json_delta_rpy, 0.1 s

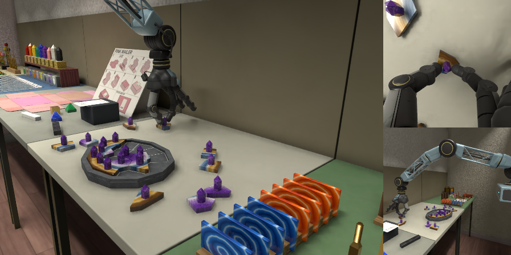R 922 197 892, 5 1 -100, 99 9 5, 18, tips 0 -22 175, 30 124 157, 0 19 178, -30 125 157. Base. Camera 279 -646 1171, 65 70 -29, 74 -68 1

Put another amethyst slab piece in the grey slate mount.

{"arm": {"grip": 0.00, "thumb": {"thumb_x": 0.0, "thumb_y": 1.6, "thumb_z": 0.0}, "middle": {"middle_x": 0.0, "middle_y": -1.7, "middle_z": 0.0}}}
